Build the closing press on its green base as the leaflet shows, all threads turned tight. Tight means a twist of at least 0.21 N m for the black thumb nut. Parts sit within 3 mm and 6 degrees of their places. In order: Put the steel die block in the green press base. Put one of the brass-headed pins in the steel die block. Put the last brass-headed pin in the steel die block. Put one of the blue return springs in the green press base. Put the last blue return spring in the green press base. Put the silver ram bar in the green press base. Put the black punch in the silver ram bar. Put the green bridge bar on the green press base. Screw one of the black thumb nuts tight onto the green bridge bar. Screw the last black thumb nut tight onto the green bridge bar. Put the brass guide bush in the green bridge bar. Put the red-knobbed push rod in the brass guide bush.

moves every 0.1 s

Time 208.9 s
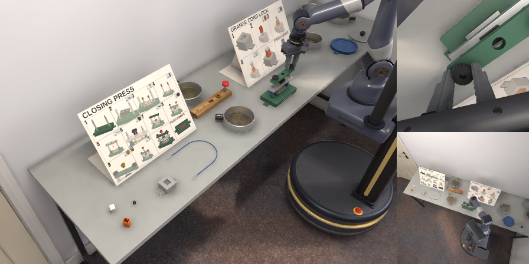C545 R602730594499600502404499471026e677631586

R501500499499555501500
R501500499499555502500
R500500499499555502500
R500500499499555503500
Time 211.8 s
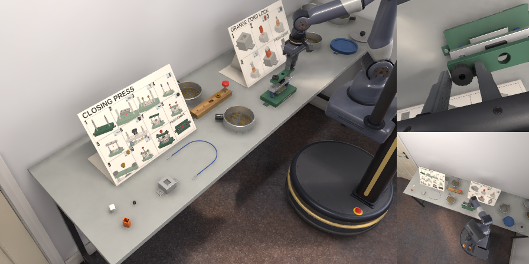C545 R602730594498600501436500423035e677630586

R501499500501445499500
R501500501501445498500
R501500501500445499500
R501500500500445499500
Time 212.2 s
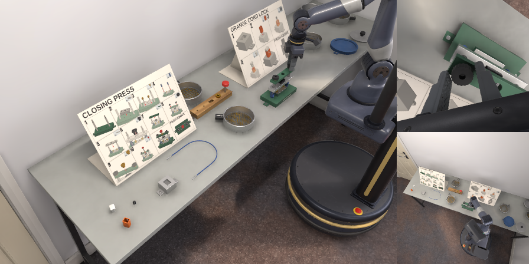C545 R602730594498600501514501401035e677630586

R501499500501444499500
R500499500501445499500
R500500501501445499500
R501500501501445499500
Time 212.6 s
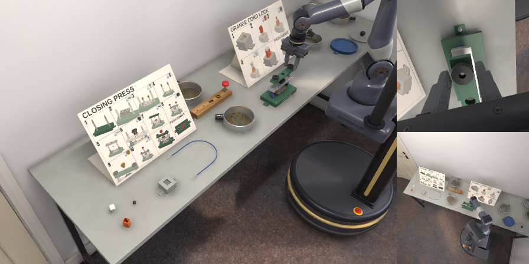C545 R602730594499600501583502444035e677631586

R501500500500445500500
R501499500500445500500
R501499501501444499500
R501500501501445499500
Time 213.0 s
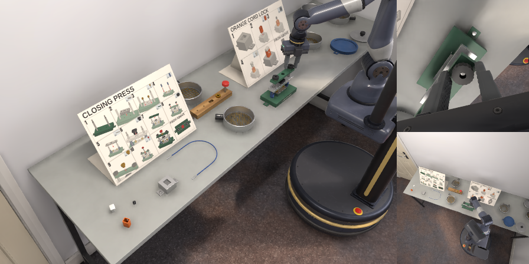C545 R602730594498600501597501524035e677630586

R501500500501444499500
R501499500501445499500
R501499500500445499500
R500500501500457500500
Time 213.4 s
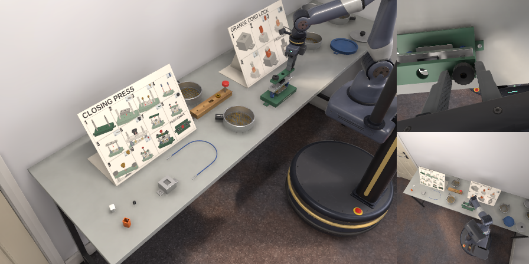C545 R602730594499600501547500589035e677631586

R500500501500480500500
hold
hold
R501499500500500500491
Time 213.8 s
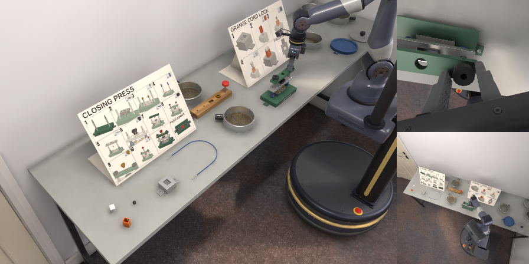C545 R602730594499600501530500595035e677631586

hold
hold
R501500500500501500491
hold
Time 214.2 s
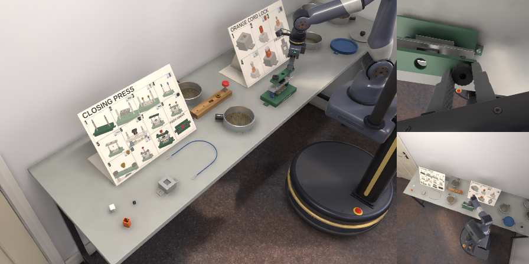C545 R602730594499600501530499595027e677631586

hold
R501500500500512501500
R501500500500534501500
R501500500499550501500
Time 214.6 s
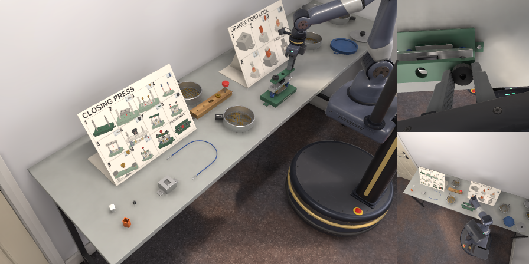C545 R602730594499600501560500580027e677630586

R501500499499555501500
R501500499499555501500
R501500499499555501500
R500500499499555502500
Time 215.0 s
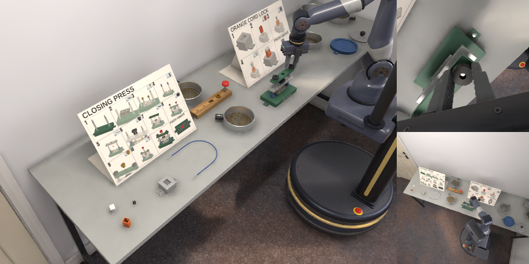C545 R602730594499600502600501509026e677631586

R500500500499555502500
R500500500498556502500
R501500500499556502500
R501500500499555502500
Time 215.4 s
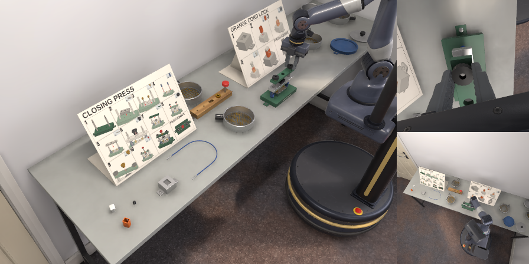C545 R602730594499600501574501432026e677631586

R501500500499556502500
R501500500500556502500
R501500500500555501500
R501500500499555501500
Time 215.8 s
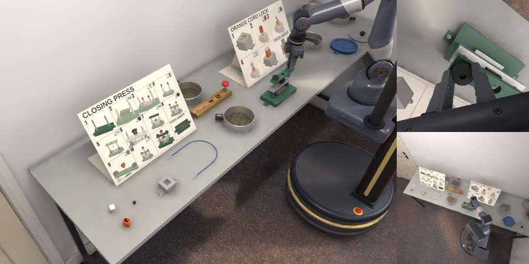C545 R602730594499600501499501400026e677631586

R501500500499555501500
R501500499499555501500
R501500499499555501500
R501500499499556501500
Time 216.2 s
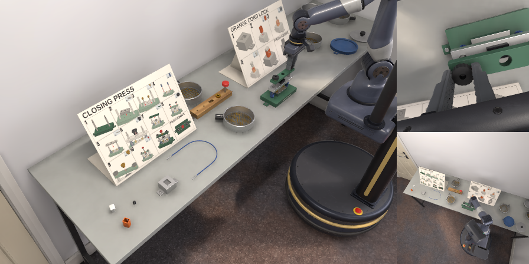C545 R602730594499600502425500434026e677631586

R501500499499556502500
R501500499499555502500
R501500499499555502500
R501500500498555501500
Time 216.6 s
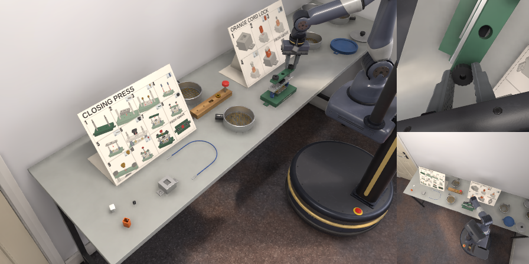C545 R602730594499600502401499511026e677631586

R500500500498556502500
R501500500499556502500
R501500500500555502500
R501500500500555502500
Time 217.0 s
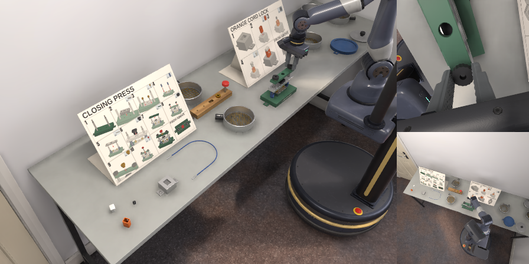C545 R602730594499600501442499581026e677631586

R501499500499556502500
R501499500499543501500
R501499500500520501500
hold
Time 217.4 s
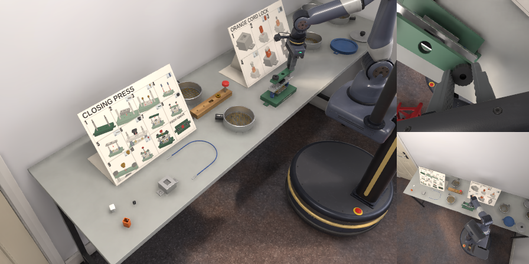C545 R602730594498600501487499599026e677631586

hold
R501499500500500500510
R501499500500500500509
hold
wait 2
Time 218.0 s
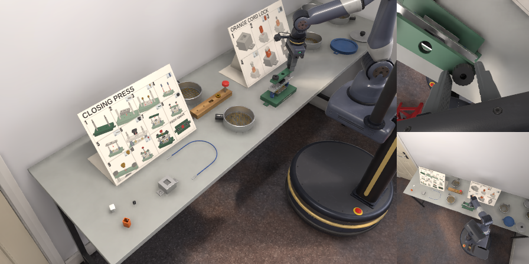C545 R602730594499600501487499599035e677631586

hold
R500500500500497500500
R500500500501479500500
R501500500501459500500
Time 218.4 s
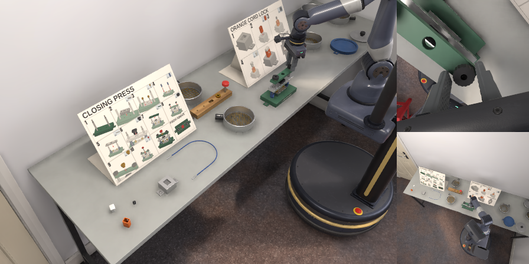C545 R601730594498600501466498594035e677631586

R501499501500450499500
R501499501500449499500
R501500501501449499500
R501500500501448500500
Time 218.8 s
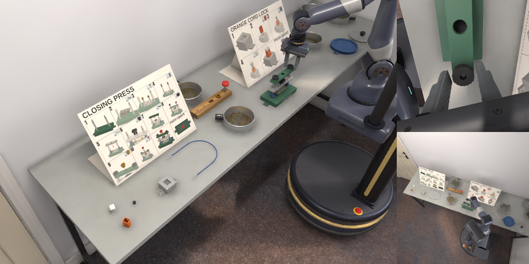C545 R602730594499600501410498543035e677631586

R501500500500448499500
R501499501500449499500
R500499501501449499500
R501500500501448500500
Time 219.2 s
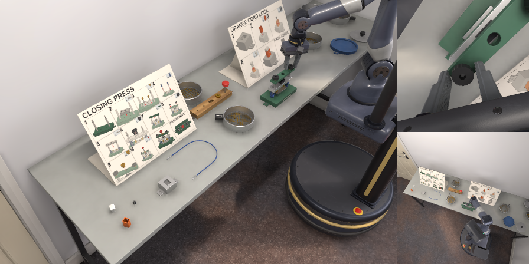C545 R602730594498600501406499467035e677631586

R501500500500449499500
R501499501500449499500
R500499501501448499500
R501500500501449499500
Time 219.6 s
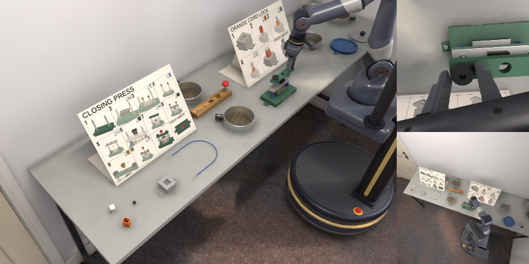C545 R602730594499600501456500410035e677631586

R501500500501448499500
R501500500500448499500
R501499500500449499500
R501499501501449500500
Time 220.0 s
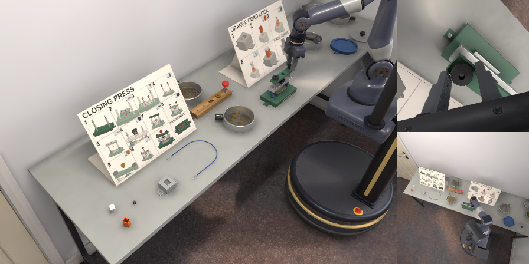C545 R602730594499600501532501405035e677631586

R500499501501448500500
R501500500501449499500
R501500500500449499500
R501500501500448499500
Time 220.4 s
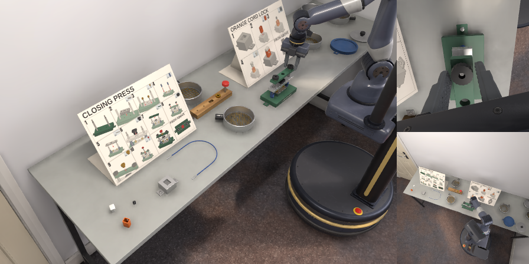C545 R602730594498600501590502456035e677631586

R501500501501449499500
R501499500501449500500
R501499500501449500500
R501499501501452499500
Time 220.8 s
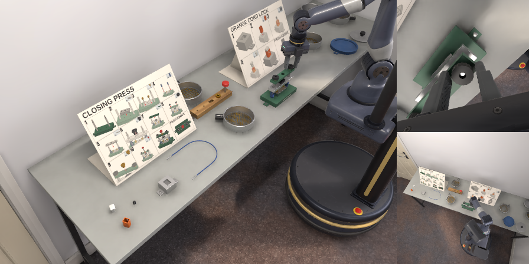C545 R602730594498600501595501530035e677630586

R500500500500470499500
R500500500500489500500
hold
R501499501500500500491
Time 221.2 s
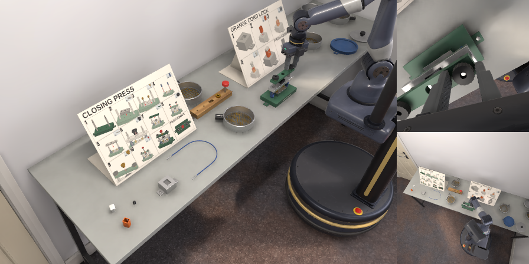C545 R602730594498600501588501547035e677631586

hold
R501500500500501500491
R500500500500501500491
R500500500500504501500
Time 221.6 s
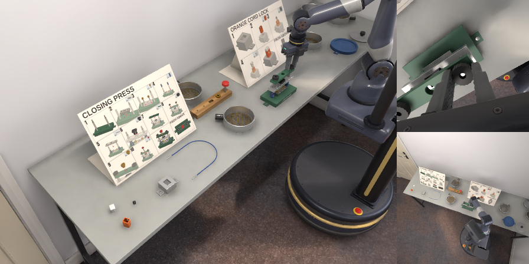C545 R602730594499600501589501546026e677631586

R500500500499522501491
R500500500499542501500
R500500500499551501500
R500500500499552502500
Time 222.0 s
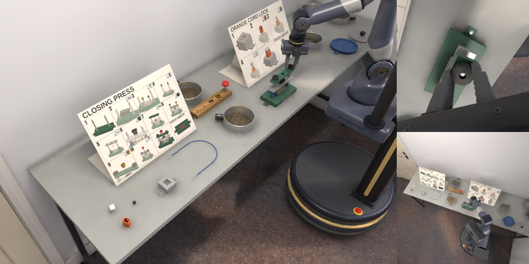C545 R602730594499600501599501486026e676631586

R501500500499553502500
R501500500499553502500
R501500500500552501500
R501500500500552501500
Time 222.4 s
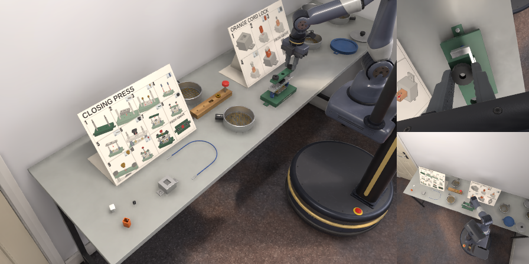C545 R602730594499600501559501420026e677631586

R501499500500553501500
R501499500500552501500
R501499500500553501500
R501499500499553502500
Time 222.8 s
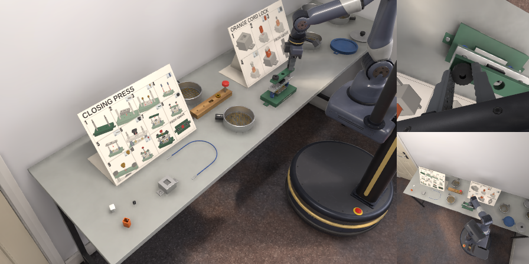C545 R602730594499600501485501401026e676631586

R501499500499554502500
R501499499499554501500
R501499499499554501500
R500499499499552501500
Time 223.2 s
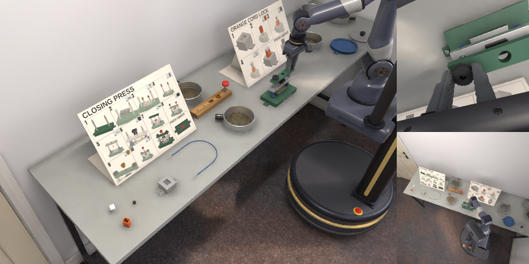C545 R602730594499600501419500442027e677631586

R500500500499544501500
R500500500500535501500
R500500500500525501500
R500499500499516501500
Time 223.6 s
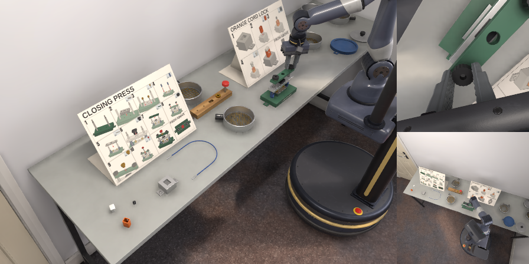C545 R602730594499600501401499483026e677631586

hold
R500499500500504500500
hold
hold
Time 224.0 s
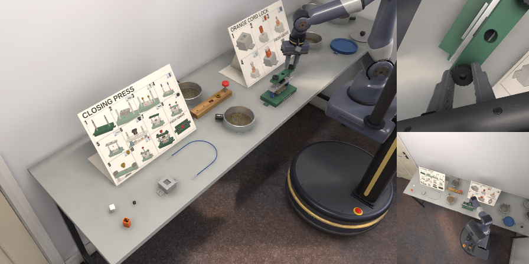C545 R602730594499600501401499488026e677631586

R500499500500501501510
R500499500500501501509
hold
hold
